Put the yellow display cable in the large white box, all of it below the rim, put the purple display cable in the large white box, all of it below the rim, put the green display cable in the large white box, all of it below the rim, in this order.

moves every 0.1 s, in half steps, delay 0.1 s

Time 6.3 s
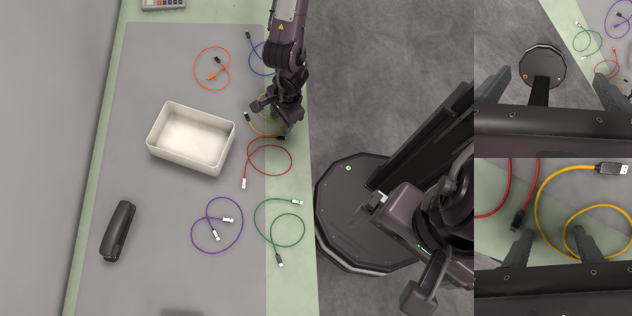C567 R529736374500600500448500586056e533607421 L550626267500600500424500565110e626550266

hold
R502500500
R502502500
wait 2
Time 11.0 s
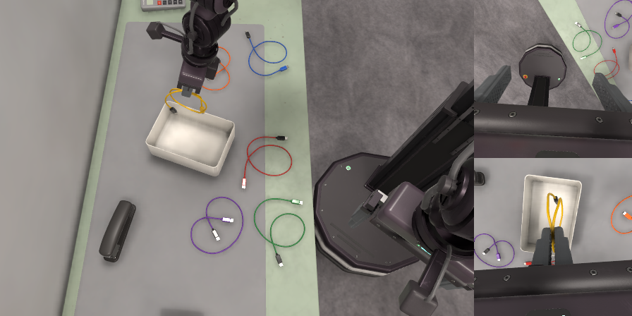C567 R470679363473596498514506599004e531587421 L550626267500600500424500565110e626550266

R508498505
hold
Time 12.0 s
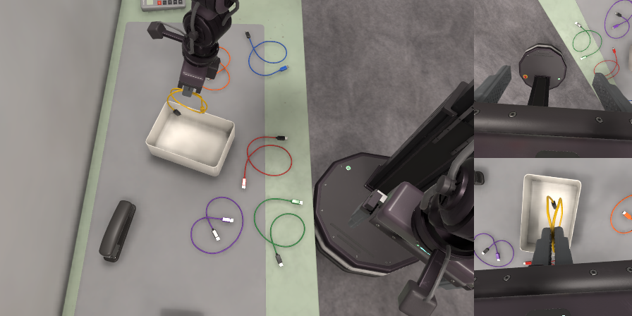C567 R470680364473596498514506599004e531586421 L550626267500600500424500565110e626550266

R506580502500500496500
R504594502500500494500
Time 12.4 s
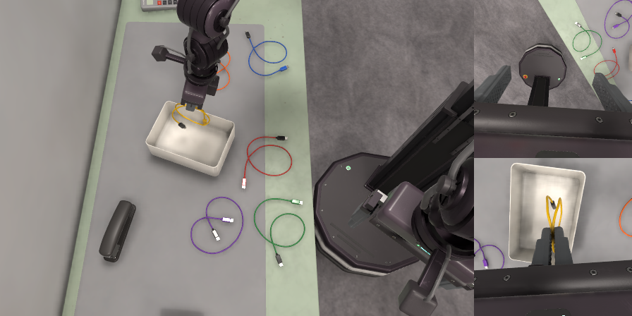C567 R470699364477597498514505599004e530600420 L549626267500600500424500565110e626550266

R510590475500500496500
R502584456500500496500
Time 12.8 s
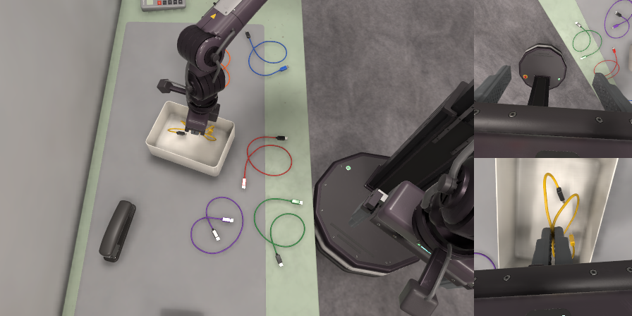C567 R471719357481598497515505599004e531620412 L550626267500600500424500565110e626550266

R499548466
R500534478500500502518
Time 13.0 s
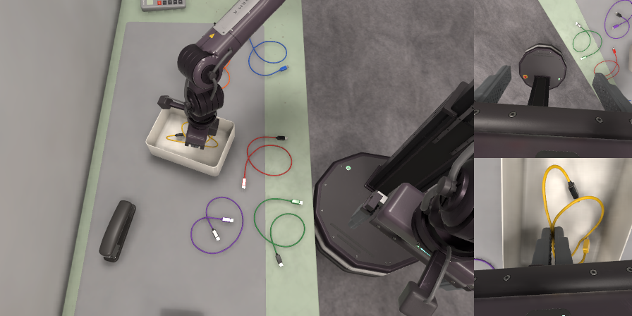C567 R471726352482598498514505599004e532626406 L549626267500600500424500565110e626550266

R503516490
hold
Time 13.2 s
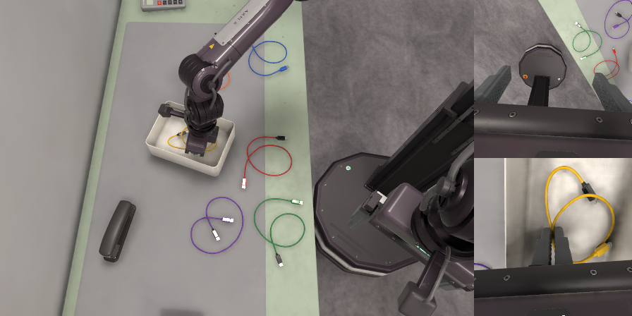C567 R470730350481598498514505599004e532629402 L549626267500600500424500565110e626550266

hold
R502496500
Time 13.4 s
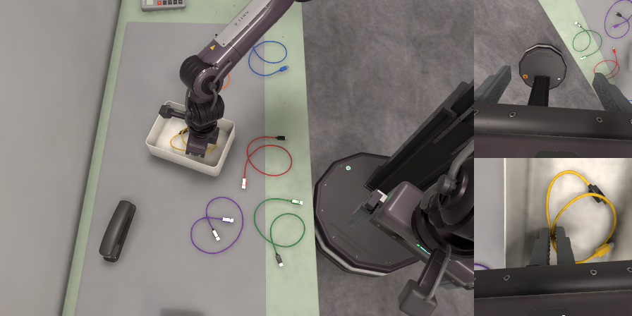C567 R471730350481598497514505599015e532630402 L550626267500600500424500565110e626550266

hold
hold
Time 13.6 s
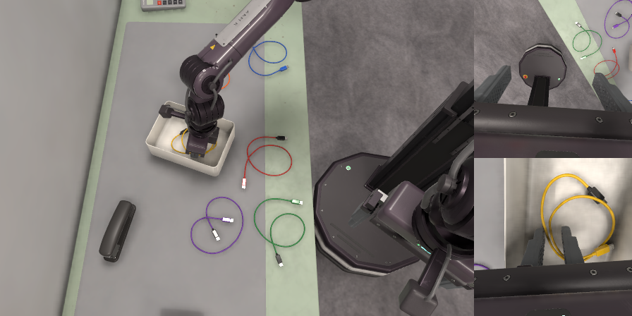C567 R470730350481598498514505599022e532630402 L550626267500600500424500565110e626550266

hold
hold
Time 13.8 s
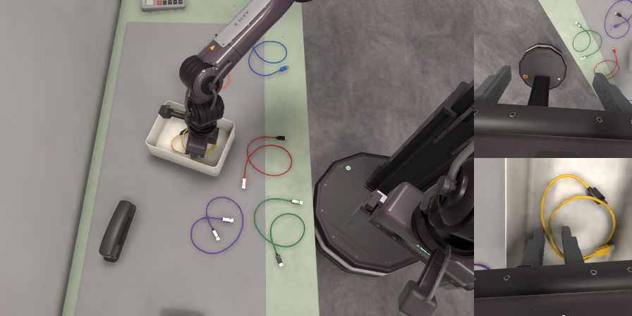C567 R470730350481598498514505599022e532630402 L549626267500600500424500565110e626550266

hold
hold
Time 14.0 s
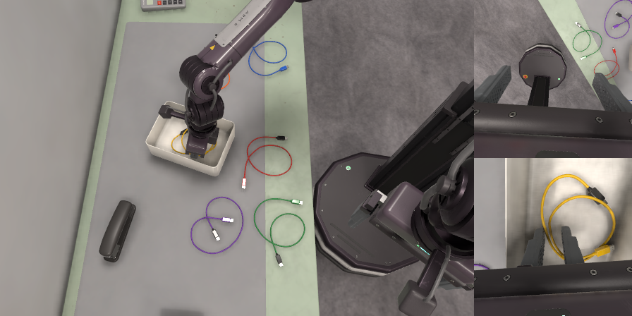C567 R470730350481598498514505599022e532630402 L550626267500600500424500565110e626550266

hold
R502496500
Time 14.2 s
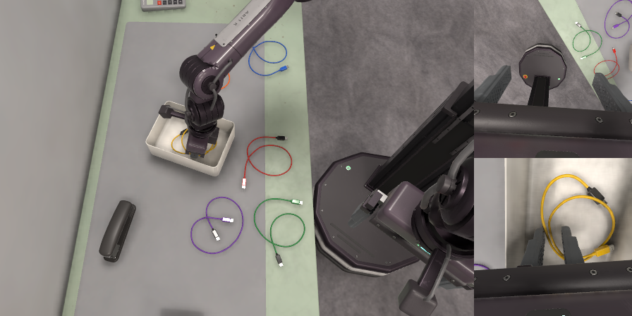C567 R470730350481598498514505599022e532630402 L550626267500600500424500565110e626550266

hold
hold
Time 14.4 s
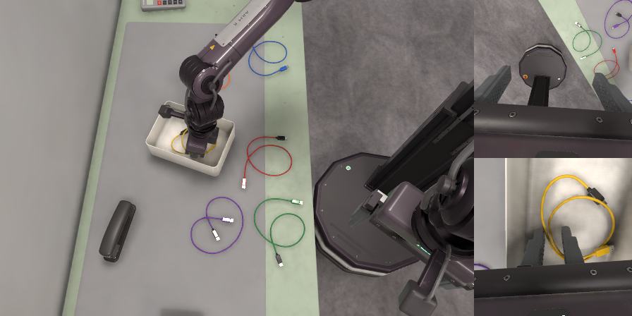C567 R470729350481598498514505599022e532630402 L550626267500600500424500565110e626550266

hold
R504472502
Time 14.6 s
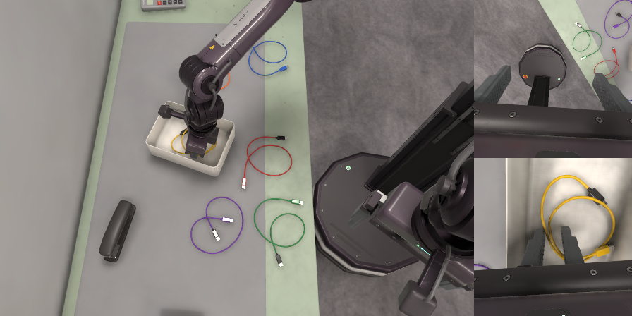C567 R470729350481598498514505599022e532630402 L550626267500600500424500565110e626550266

R504446500
R502424496498506506500
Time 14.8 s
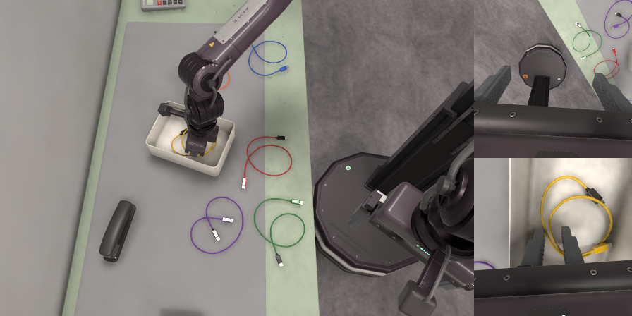C567 R470725350481598498514505599022e532629403 L549626267500600500424500565110e626550266

R507412487495510514518
R515420459490514519500
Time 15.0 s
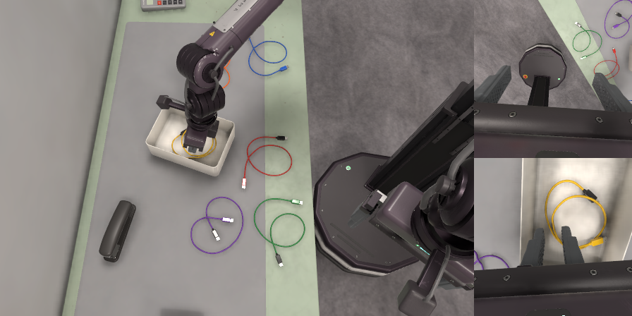C567 R470717349477597497517507598022e531626406 L549626267500600500424500565110e626550266

R524438430488520521500
R529464408491524517500
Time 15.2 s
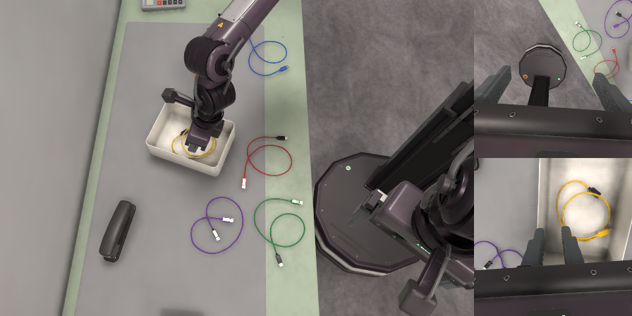C567 R472709344470595495522512597022e531622410 L550626268500600500424500565110e626550266

R533486394493524511500
R533502392498524498500
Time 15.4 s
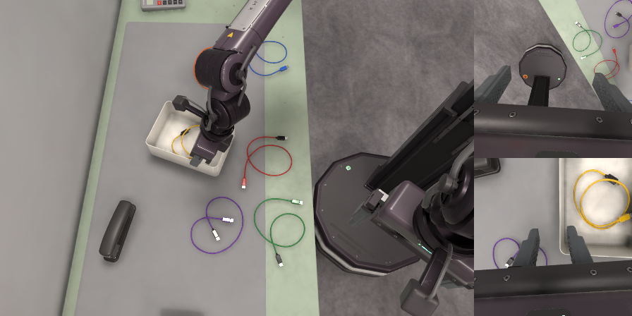C567 R475706333464593495530517594040e532626407 L550626268500600500424500565110e626550266

R530506396501526488500
R526512404505524482500
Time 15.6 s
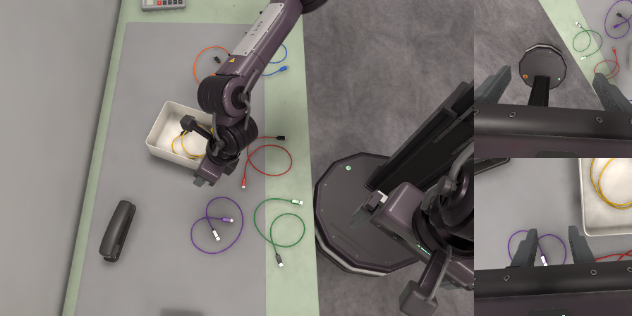C567 R478707321465594498540517590040e532633396 L550626267500600500424500565110e626550266

R523522418510520479500e511526356
R519532439508516479500e520518379
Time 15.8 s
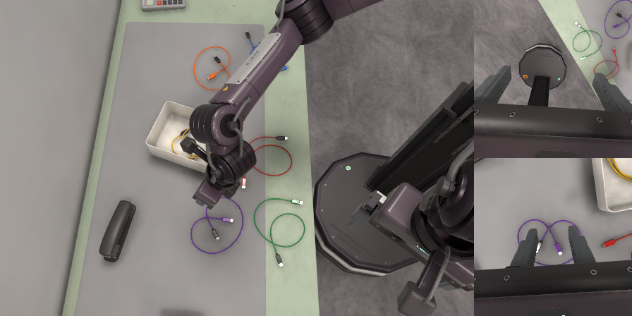C567 R480709310472596503549511587040e532637381 L549626267500600500424500565110e626550266

R517542463507512483500e519508413
R507540487507508489500e510498445
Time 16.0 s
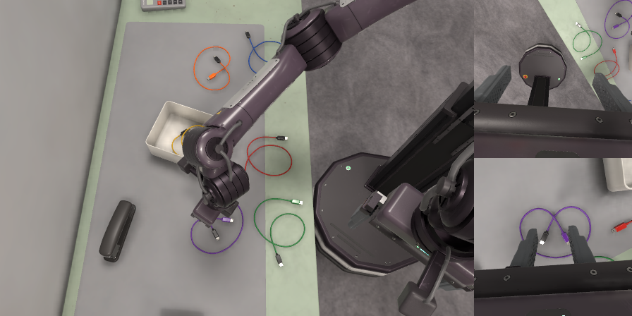C567 R482713304481598507554504584040e534640368 L550626267500600500424500565110e626549266

R502530498502506494500e501492468
R500514502500504498500e497492484
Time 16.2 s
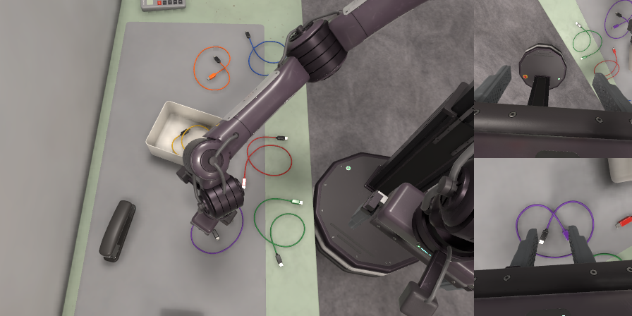C567 R482717303485598510557500582040e536640362 L550626267500600500424500565110e626549266

R502502502
R504498502
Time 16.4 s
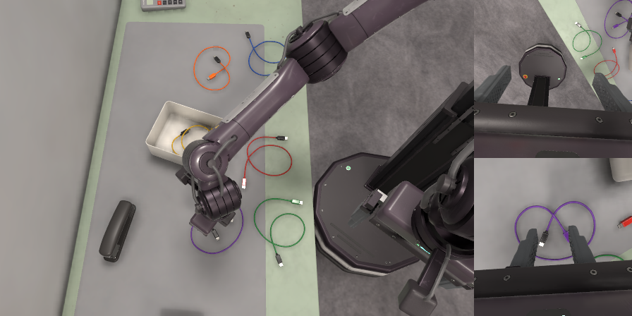C567 R482719303486598510558500582040e536639360 L549626268500600500424500565110e626549266

hold
R504502502
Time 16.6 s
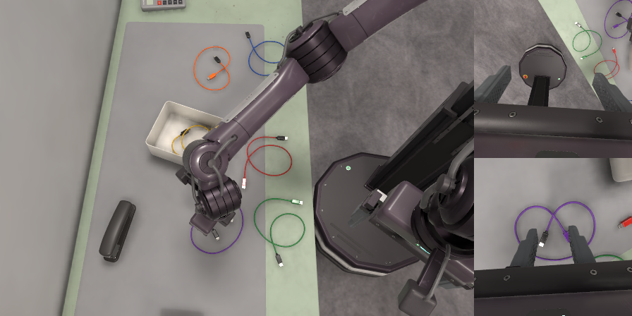C567 R482719303486598510557500582040e536639360 L549626267500600500424500565110e626549266

R500524506
R495550510
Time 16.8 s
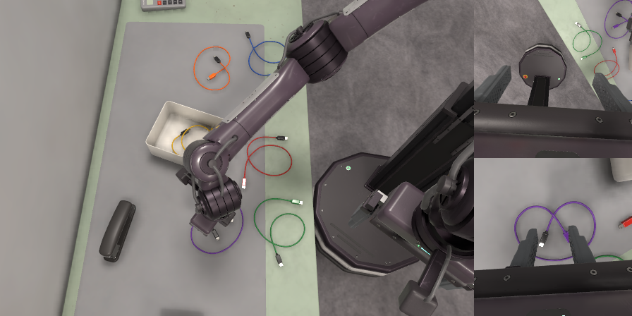C567 R482720303486598510557500582040e536639361 L550626267500600500424500565110e626549266

R493558509
R493554507
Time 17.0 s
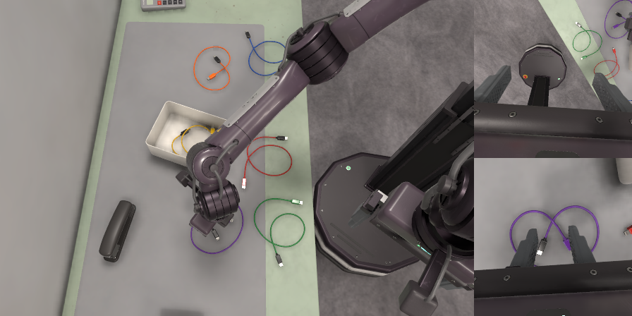C567 R481727304486598511557499582040e536640360 L550626267500600500424500565110e626549266

R498540506498502502500
R502524502
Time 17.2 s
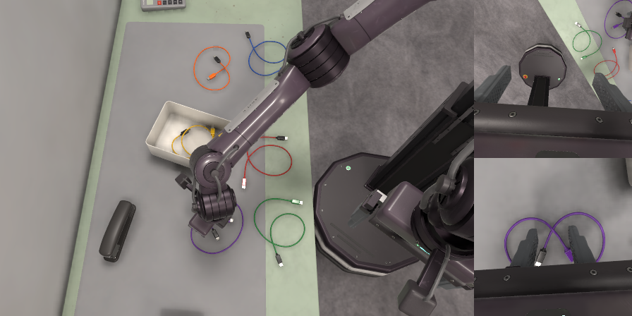C567 R480734305486598510558500581040e537640358 L549626267500600500424500565110e626549266

R504510502
hold
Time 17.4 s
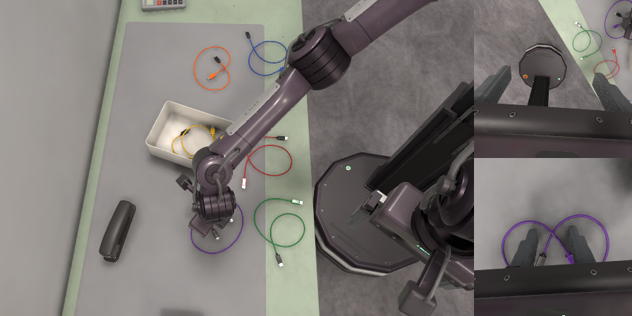C567 R480735305486598510558500581041e537640357 L550626267500600500424500565110e626549266

R504502502500500500460
hold
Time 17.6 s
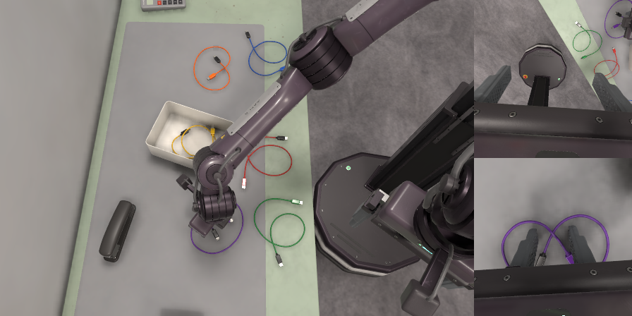C567 R480735305486598510558500581041e537639357 L550626267500600500424500565110e626550266

hold
hold
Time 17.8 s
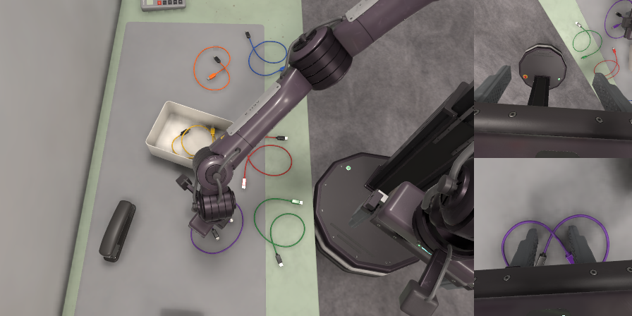C567 R480735305486598510558500581039e537639357 L550626267500600500424500565110e626550266

hold
hold
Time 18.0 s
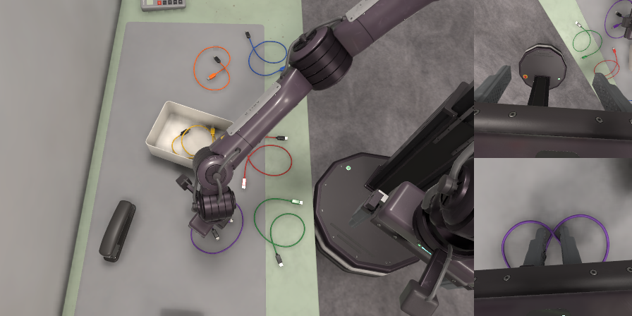C567 R480735305486598510558500581005e537639357 L550626267500600500424500565110e626550266

hold
hold
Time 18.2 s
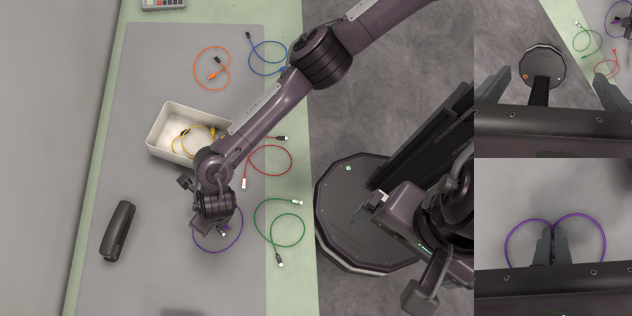C567 R480735305486598510558500581003e537639357 L550626267500600500424500565110e625550266

hold
hold
R504482498
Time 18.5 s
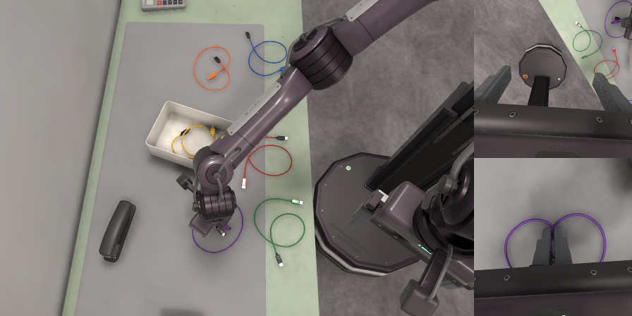C567 R480735305486598510558500581003e537639357 L550626267500600500424500565110e625550266

R506460496
R508436497496500506500
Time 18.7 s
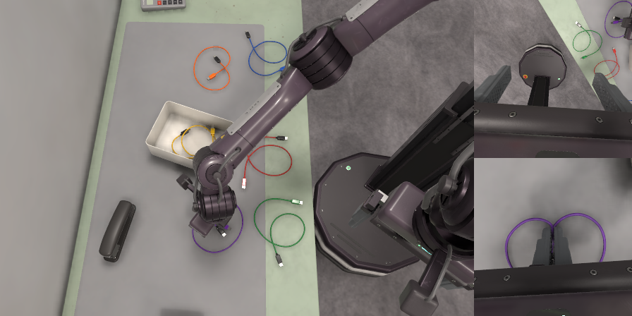C567 R480734305486598510558500581003e537640358 L550626267500600500424500565110e625550266

R512420497493496509500
R514408497493482513500e494504552
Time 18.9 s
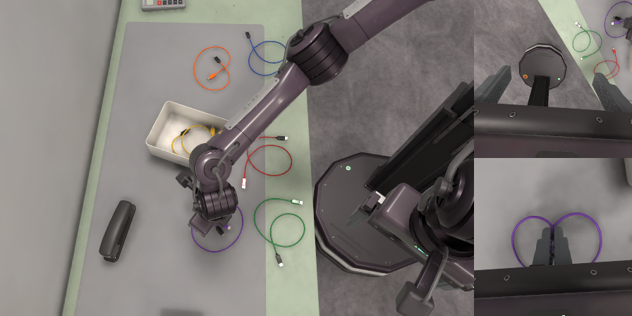C567 R480728304484598508558502581003e537641362 L549626267500600500424500565110e626550266

R516400495493466517500e496504552
R514402495496456520500e500504548
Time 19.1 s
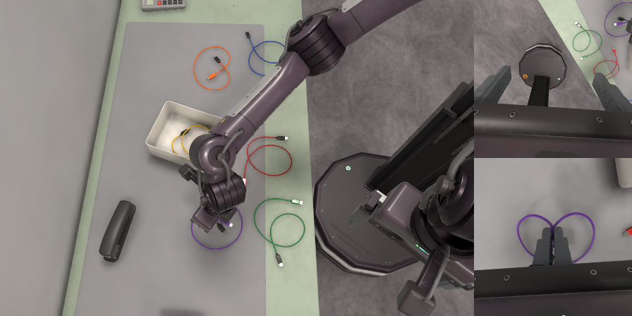C567 R481718304478597504553508585003e537642369 L550626267500600500424500565110e626549266

R510408497500452522500e497496542
R508414503502450522500
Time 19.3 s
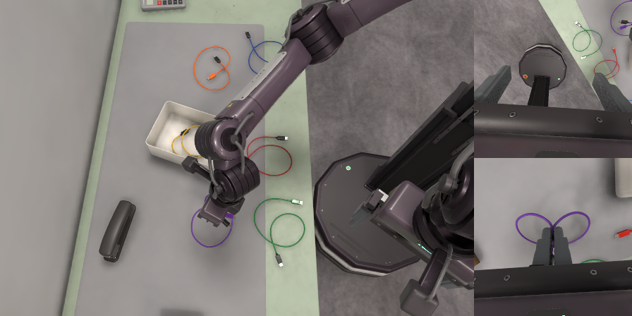C567 R483707303470596498537514592003e537643375 L550626268500600500424500565110e626549266

R505420514504450522500
R499428532508450523500e477462566
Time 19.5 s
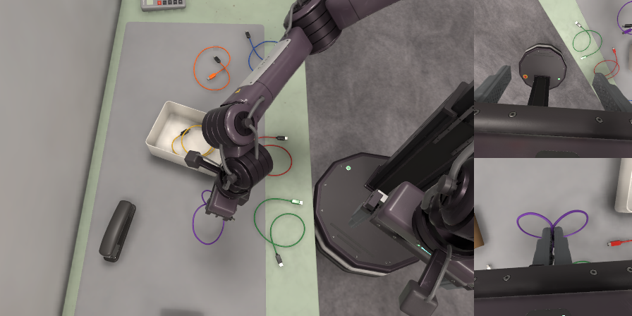C567 R484698304463593492518515597003e536642381 L550626267500600500424500565110e626549266

R494438548512450523500e476450578
R489452559514450521500e483442587
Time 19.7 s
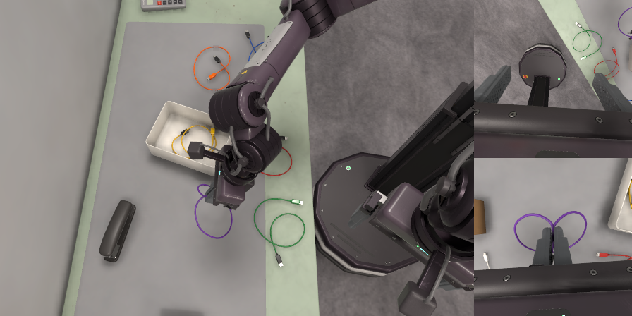C567 R483690307457589487498513599003e534638389 L549626267500600500424500565110e626550266

R487464567518452520500e489434589
R484472573523452516500
